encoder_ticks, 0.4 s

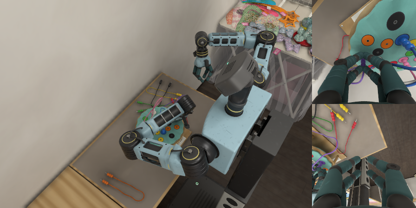R joints 112 84 -114 118 -71 96 -25, 330 -324 228, -29 17 -94, -51 -86 0, 14, tips 19 -15 131, 19 15 131, -19 15 131, -19 -15 131. L joints 69 14 -92 122 -132 89 166, 330 -67 152, 32 -19 -93, 51 86 0, 0, tips 19 3 132, 19 -7 133, -19 -9 132, -19 4 131. Torso joints 753. Base. Camera -92 681 1360, 36 -49 -79, -80 -60 0
3325,3001,749,3392,1238,3136,1761,14,19,-15,131,19,15,131,-19,15,131,-19,-15,131,2838,2205,997,3431,546,3062,3935,0,19,3,132,19,-7,133,-19,-9,132,-19,4,131,753,0,0,2048

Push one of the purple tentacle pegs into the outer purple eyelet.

3326,3000,750,3391,1240,3138,1761,14,19,-15,131,19,15,131,-19,16,131,-19,-16,131,2838,2203,1005,3422,568,3066,3924,1,19,-5,129,19,5,127,-19,3,127,-19,-6,127,751,0,0,2048
